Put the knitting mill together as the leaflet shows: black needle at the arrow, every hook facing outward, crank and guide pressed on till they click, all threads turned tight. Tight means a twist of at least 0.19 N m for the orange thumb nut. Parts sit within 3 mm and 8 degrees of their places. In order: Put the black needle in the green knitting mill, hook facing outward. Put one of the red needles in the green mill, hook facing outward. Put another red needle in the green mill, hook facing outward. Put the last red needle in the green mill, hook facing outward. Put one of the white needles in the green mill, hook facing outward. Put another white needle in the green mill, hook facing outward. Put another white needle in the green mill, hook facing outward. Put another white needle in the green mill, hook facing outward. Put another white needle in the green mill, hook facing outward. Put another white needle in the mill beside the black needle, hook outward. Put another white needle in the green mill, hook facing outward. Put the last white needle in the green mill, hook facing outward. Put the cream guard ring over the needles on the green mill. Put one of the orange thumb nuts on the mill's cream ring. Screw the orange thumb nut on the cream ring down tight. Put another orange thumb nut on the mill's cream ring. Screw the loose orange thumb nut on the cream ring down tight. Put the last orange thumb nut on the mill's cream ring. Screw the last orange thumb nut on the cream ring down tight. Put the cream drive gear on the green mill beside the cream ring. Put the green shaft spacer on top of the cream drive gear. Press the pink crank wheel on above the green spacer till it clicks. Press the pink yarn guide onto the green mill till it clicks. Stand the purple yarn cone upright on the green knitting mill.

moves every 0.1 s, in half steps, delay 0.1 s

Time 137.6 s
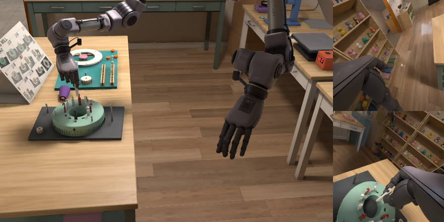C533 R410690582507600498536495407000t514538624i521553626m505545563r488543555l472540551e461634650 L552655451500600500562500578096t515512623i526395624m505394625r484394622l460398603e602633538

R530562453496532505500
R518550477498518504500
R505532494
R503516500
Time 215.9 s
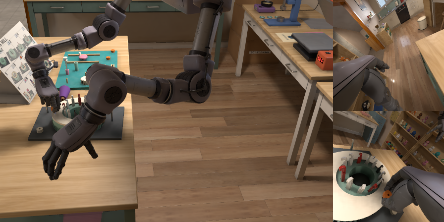C533 R387712576500600500558500419017t515530624i522561625m505563625r488543556l472540551e441636616 L444655427500600500587500549096t515512623i526395624m505394625r484394622l460398603e524633487

R500508500
R500508500
R500506500
R500504500
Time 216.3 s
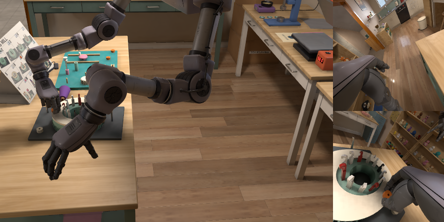C533 R387714576500600500558500418017t515530624i522561625m505563625r488543556l472540551e440635616 L444656427500600500587500549096t515512623i526395624m505394625r484394622l460398603e524633487

hold
hold
hold
R502500499500516500500t500510497i500497499m500495498
R502500499500532500500t500508498m500496499
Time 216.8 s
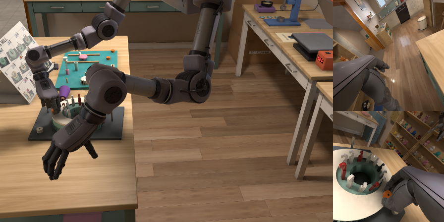C533 R387714576500600500558500418017t515530624i522561625m505563625r488543556l472540551e440635616 L444656427500600500587500549096t515512623i526395624m505394625r484394622l460398603e524633487

R502500499500538500500t500507498i500498500
R499500498498538501500m500496499r500500501l500500501
R500500500498538501500t500506499i500498500m500496499
R500500500500538500500t500505499r500500502l500499502
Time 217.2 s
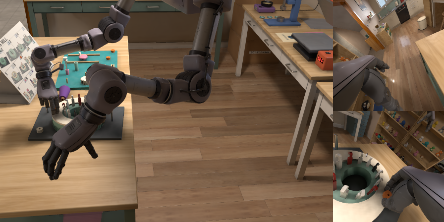C533 R387714575500600500536500407018t515529624i522562625m505563626r488543556l472540551e447640620 L444655427500600500587500549096t515512623i526395624m505394625r484394622l460398603e524633487

R500500500500538500500r500499502
R499500498500536500500t500504499i500499499m500497499
R502502499498522501500t500501500i500499500m500499500r500500499l500500499
Rt500499500i500501500m500501500l500501499
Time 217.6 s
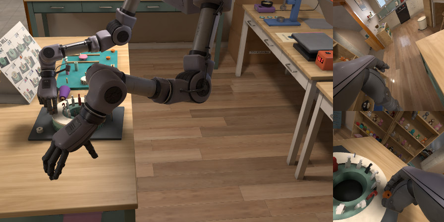C533 R387714575501600500510500400019t515529624i522562625m505563626r488542558l472539553e454644624 L444656427500600500587500549096t515512623i526395624m505394625r484394622l460398603e524633487

R500500500500502500500
Ri500502500m500501500
Rt500499500m500502500
Rt500497500i500503500m500503500
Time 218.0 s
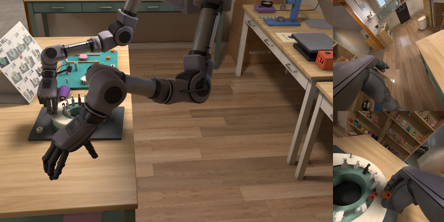C533 R387714575500600500505500400022t515528625i522564626m505565626r488542557l472540552e456645625 L444655427500600500587500549096t515512623i526395624m505394625r484394622l460398603e524633487

Rt500494500i501508500m500506500r500499503l500499502
Rt500496500i501507500r500499505l500499504
Rr500498506l500499505
Ri500501500r500499505l500499504
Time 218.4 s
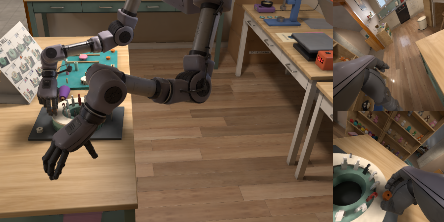C533 R387714575500600500506500400033t515523625i523571626m505571626r488541561l473539555e456645625 L444656427500600500587500549096t515512623i526395624m505394625r484394622l460398603e524633487

Rm500500499r500499504l500499503
R502500503l500499502
R520502517
R533504531r500500501
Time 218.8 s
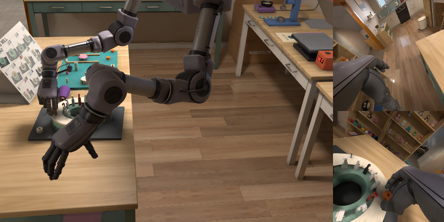C533 R388714576500600500506500400034t515523625i523571626m505571625r489540565l473538559e456645625 L444655426500600500587500549096t515512623i526395624m505394625r484394622l460398603e524633487

R508504524l500500501
R467500509
R441498501m500495500
R439498498m500492499
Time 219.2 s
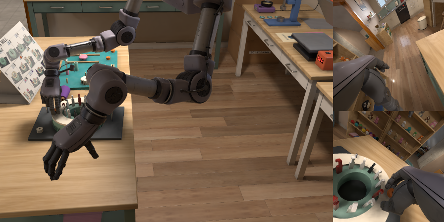C533 R388715578501600500506500400037t515523625i523572626m505577626r489540566l473538560e457646628 L445655426500600500587500549096t515512623i526395624m505394625r484394622l460398603e524633487

R464498472m500493499
R493498446i499493499m500499500
R524500455m500501500
R539500486i500499500m500502500
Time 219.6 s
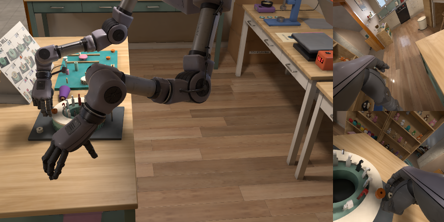C533 R383714571501600500506500400033t515522625i523571625m505569625r489540566l473538560e450642622 L444655427500600500587500549096t515512623i526395624m505394625r484394622l460398603e524633487

R551502505
R556502501t505504500
R538502524t506507499
R510500554t503505499
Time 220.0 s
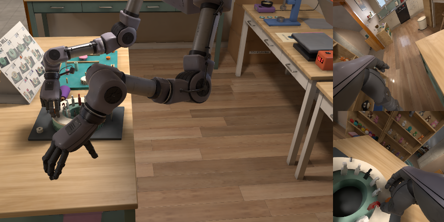C533 R392714572500600500506500400035t515521625i523570626m505571625r489540566l473538560e459646623 L444656427500600500587500549096t515512623i526395624m505394625r484394622l460398603e524633487

R477500549t500501500
R456500515
R440498499t499499500
R439498498m500494499
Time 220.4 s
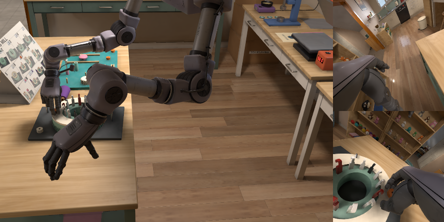C533 R388715578501600499506499400035t516523624i523571626m505576626r489540566l473538560e457646628 L445655426500600500587500549096t515512623i526395624m505394625r484394622l460398603e524633487

R464500472m500494499
R493500446501500502500i499493499m500499500
R524500455
R541500488i500500499
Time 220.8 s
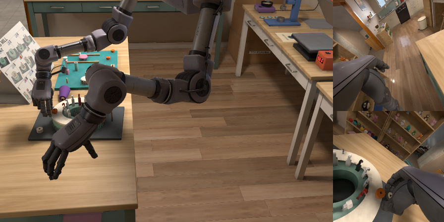C533 R382714571500600500506500400032t515523624i523570625m505570625r489540566l473538560e449642621 L444655426500600500587500549096t515512623i526395624m505394625r484394622l460398603e524633487

R552502504i500501500
R557502503t504504500
R541502525t505507500
R510500554
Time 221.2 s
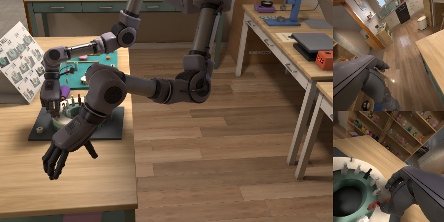C533 R392714572500600500506500400035t515521624i523571625m505570625r489540566l473538560e459646623 L444655426500600500587500549096t515512623i526395624m505394625r484394622l460398603e524633487

R476500548t501501500
R456500518t500499500
R440498499t499499500
R439498498m500493498
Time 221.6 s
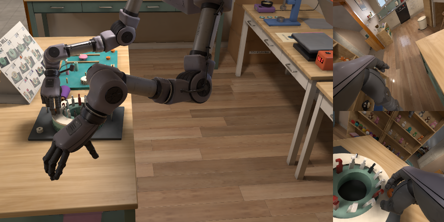C533 R388715578501600500506500400036t516523624i523572625m505576627r489540566l473538560e457646628 L445655426500600500587500549096t515512623i526395624m505394625r484394622l460398603e524633487

R466498470m500494498
R493500446i499493499m500499500
R524500455
R541500488i500499500m500501501
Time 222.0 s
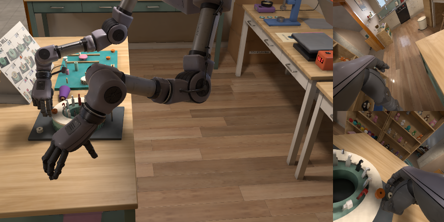C533 R382714571500600500506500400032t515523624i523571625m505570625r489540566l473538560e449642621 L444655426500600500587500549096t515512623i526395624m505394625r484394622l460398603e524633487

R552502504m500501500
R556502501t505504500i500501500
R541502525t506507500
R510500554
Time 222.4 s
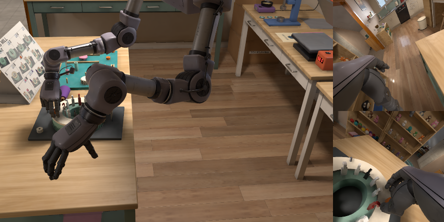C533 R392714572500600500506500400035t515521625i523571625m505571625r489540566l473538560e459646623 L444656427500600500587500549096t515512623i526395624m505394625r484394622l460398603e524633487

R477500549t500501500
R456500518
R440498499
R440498499t499499500m500493499
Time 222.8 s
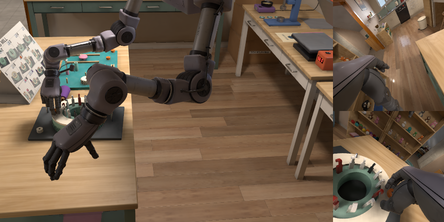C533 R388715578501600500506500400035t516524625i523571625m505576626r489540566l473538560e457646628 L445655426500600500587500549096t515512623i526395624m505394625r484394622l460398603e524633487

R464498472m500494499
R494500445i499493500m500499500
R524500455i500496500
R541500488i500499500
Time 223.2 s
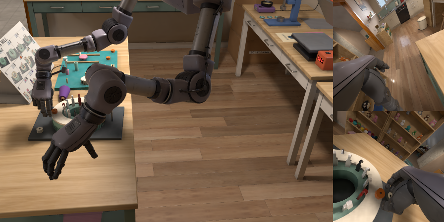C533 R382714571500600500506500400033t515523625i523571626m505570625r489540566l473538560e449642621 L444655426500600500587500549096t515512623i526395624m505394625r484394622l460398603e524633487

R552502504
R557502503t504504500i500501500
R539502526t505507499
R510500554t503506499
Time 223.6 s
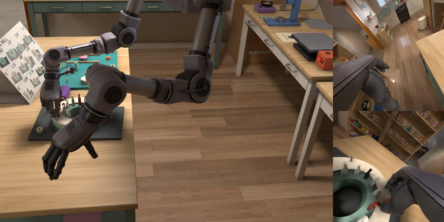C533 R392714572500600500506500400035t514521625i523570625m505570625r489540566l473538560e459646623 L444655426500600500587500549096t515512623i526395624m505394625r484394622l460398603e524633487

R476500548t501501500
R457500516
R440498499t499499500
R440498499m500494498
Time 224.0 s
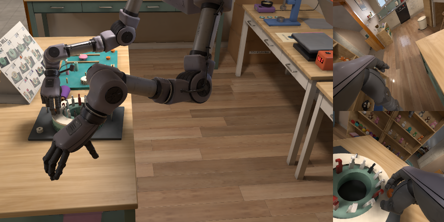C533 R388715578501600500506500400035t516523625i523571626m505576627r489540566l473538560e457646628 L445655426500600500587500549096t515512623i526395624m505394625r484394622l460398603e524633487

R465500473m500494498
R493500446i499493499m500499500
R524500455
R541498488i500499500
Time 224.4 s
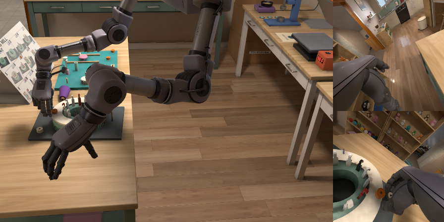C533 R382714571500600500506500400032t515523624i523571625m505570625r489540566l473538560e449642622 L444655427500600500587500549096t515512623i526395624m505394625r484394622l460398603e524633487

R552502504i500501500m500501500
R552502499t505504500i500501500
R516502505t505507500
R475500521
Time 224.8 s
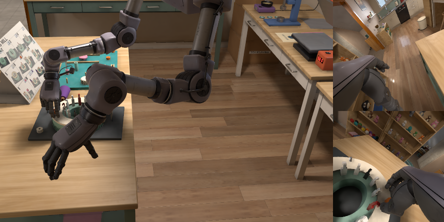C533 R392714572500600500506500400035t515521625i523571625m505571625r489540566l473538560e459646622 L444656427500600500587500549096t515512623i526395624m505394625r484394622l460398603e524633487

R467498522t500501500
hold
R501502502t499499500
hold
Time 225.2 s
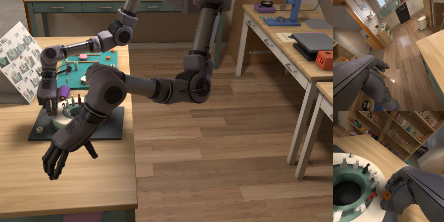C533 R387714575500600500506500400033t516524624i523571625m505571625r489540566l473538560e455645624 L444656426500600500587500549096t515512623i526395624m505394625r484394622l460398603e524633487

R502500503
R523500518
R536500533
R510502527
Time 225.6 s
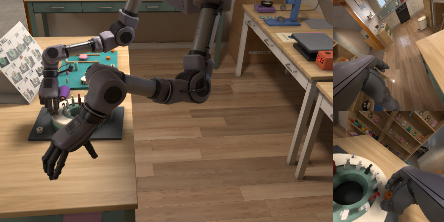C533 R390714577500600500506500400034t515523625i523571625m505572625r489540566l473538560e457646626 L444655426500600500587500549096t515512623i526395624m505394625r484394622l460398603e524633487

R467500509
R440498499m500495499
R442498498m500492499
R466498470m500493499
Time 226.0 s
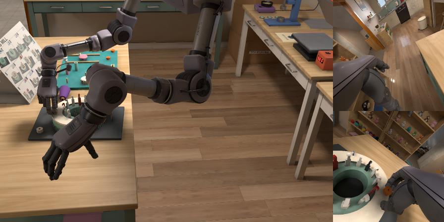C533 R385715578501600500506500400037t515523625i523577626m505572625r489540566l473538560e454645627 L444655426500600500587500549096t515512623i526395624m505394625r484394622l460398603e524633487

R493498446i499493499m500499500
R524500455m500501500
R540500490i500499500m500502500
R552502504
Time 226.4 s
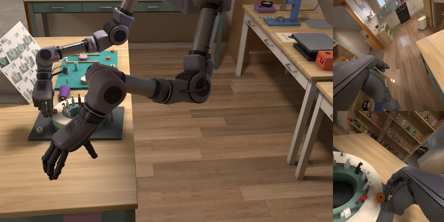C533 R384714571500600500506500400035t512520625i523570625m505570625r489540566l473538560e451643621 L444655426500600500587500549096t515512623i526395624m505394625r484394622l460398603e524633487

R556504501i500501500
R538502524t505507499
R510500554t502505499
R477500549t501501500
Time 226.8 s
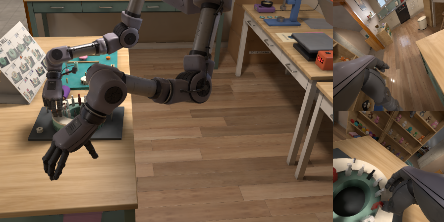C533 R393714575500600500506500400032t515524624i523571625m505571625r489540566l473538560e461647624 L444655426500600500587500549096t515512623i526395624m505394625r484394622l460398603e524633487

R456500518t500499500
R440498499
R439498498t499499500m500493499
R464498472i500496500m500494499
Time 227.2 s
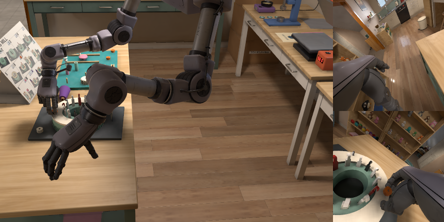C533 R385715578501600500506500400037t516523624i523577626m505573626r489540566l473538560e454645627 L444655426500600500587500549096t515512623i526395624m505394625r484394622l460398603e524633487

R493498446i499493499m500499499
R525500457i500497500m500501500
R541500488
R552502504
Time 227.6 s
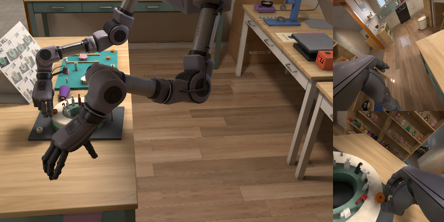C533 R384714571500600500506500400035t512520624i523570625m505570625r489540566l473538560e451642620 L444655426500600500587500549096t515512623i526395624m505394625r484394622l460398603e524633487

R556504501t505504500
R538502524t505507500i500501500
R510500554
R476500548t500501500
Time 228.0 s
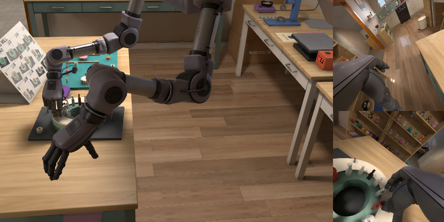C533 R393714575500600500506500400032t515523624i523571625m505571625r489540566l473538560e461647624 L444655426500600500587500549096t515512623i526395624m505394625r484394622l460398603e524633487

R456500518
R440498499
R440498497m500493499
R464498472t500499500m500494499
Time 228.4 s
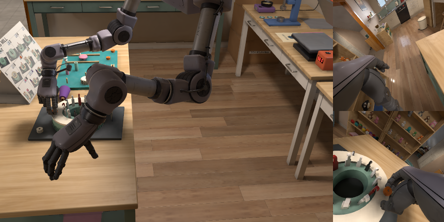C533 R385715578501600500506500400036t515524624i523577626m505573626r489540566l473538560e454645627 L444655426500600500587500549096t515512623i526395624m505394625r484394622l460398603e524633487

R493498446i499493499m500499500
R524500455
R541500488i500499500
R552502504
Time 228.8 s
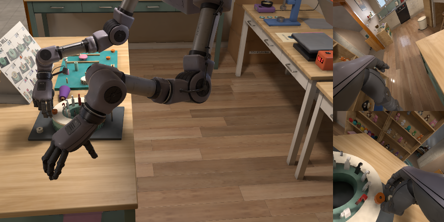C533 R384714571500600500506500400035t512520625i523570625m505570625r489540566l473538560e451642620 L444655426500600500587500549096t515512623i526395624m505394625r484394622l460398603e524633487

R554504503t504505500
R532502524t505507500
R501500552
R476500548t500501500
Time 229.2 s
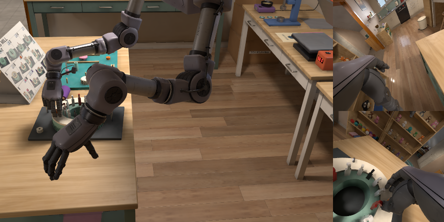C533 R392714575500600500506500400032t516523625i523571625m505570625r489540566l473538560e460647624 L444655426500600500587500549096t515512623i526395624m505394625r484394622l460398603e524633487

R463500517t499499500
R452500503m500496499
R454500499m500494499
R474500475m500494499
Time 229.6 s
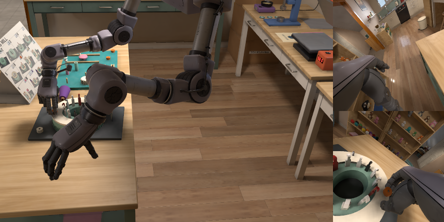C533 R385715578501600500506500400036t515523625i523575626m505573626r489540566l473538560e455645627 L444655426500600500587500549096t515512623i526395624m505394625r484394622l460398603e524633487

R494498452i499494499m500498500
R518498460m500501500
R529500486
R540502500i500501500
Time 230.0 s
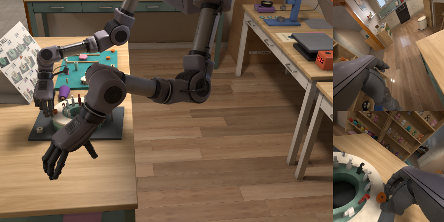C533 R385714572500600500506500400036t513519625i523570625m505570625r489540566l473538560e452643621 L444655427500600500587500549096t515512623i526395624m505394625r484394622l460398603e524633487

R541502502t504505499
R529502523t504507499
R508500548t503507499
R483500545t500501500
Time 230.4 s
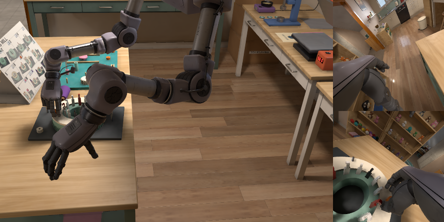C533 R391714575500600500506500400033t516523624i523571625m505571625r489540566l473538560e459646624 L444655426500600500587500549096t515512623i526395624m505394625r484394622l460398603e524633487

R465500516t499499500
R454500502m500495499
R457500499m500493498
R474500475i500496500m500494499
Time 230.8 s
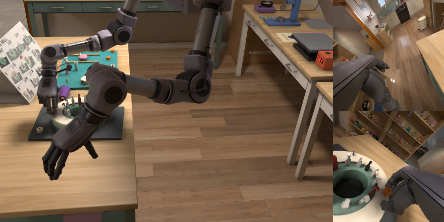C533 R385715578501600500506500400036t515523624i523576626m505573626r489540566l473538560e454645627 L444655426500600500587500549096t515512623i526395624m505394625r484394622l460398603e524633487

R493498450m500499500
R518498460
R532500486
R540502500m500501500
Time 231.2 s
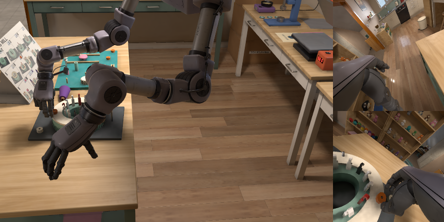C533 R385714572500600500506500400035t512520624i523570626m505570625r489540566l473538560e452643621 L444655426500600500587500549096t515512623i526395624m505394625r484394622l460398603e524633487

R539502499t504504500
R512502506t505506500
R481500519t504507500
R474498519t501503500
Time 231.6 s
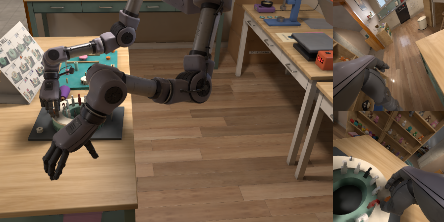C533 R389715573500600500506500400033t516522624i523570626m505571625r489540566l473538560e458646623 L444656426500600500587500549096t515512623i526395624m505394625r484394622l460398603e524633487

Ri500501500
Rt498499500
hold
R502500503
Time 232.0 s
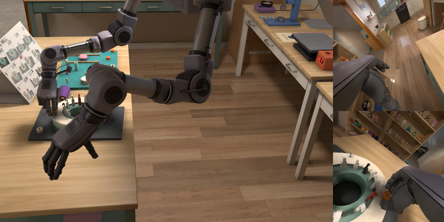C533 R387715575500600500506500400032t516524625i523571626m505571625r489540566l473538560e455645624 L444656426500600500587500549096t515512623i526395624m505394625r484394622l460398603e524633487

R517500517
R528500531
R509502526
R477502512
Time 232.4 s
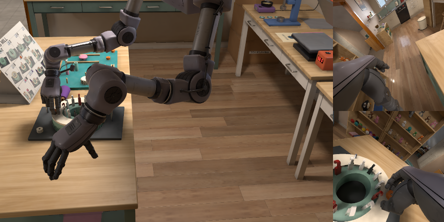C533 R390714578500600500506500400035t515523624i523571626m505575626r489540566l473538560e458646627 L444655426500600500587500549096t515512623i526395624m505394625r484394622l460398603e524633487

R457500502m500494499
R454500499m500492499
R473498473i500496500m500493499
R493498450i499493499m500498500
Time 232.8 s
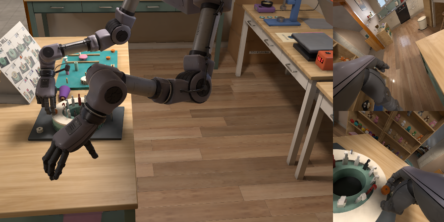C533 R383715578501600500506500400035t515523625i523576626m505570625r489540566l473538560e452644626 L444655426500600500587500549096t515512623i526395624m505394625r484394622l460398603e524633487

R518500460m500501500
R531500487i500499500m500502500
R538500502i500501500
R543502501t504504499m500501500
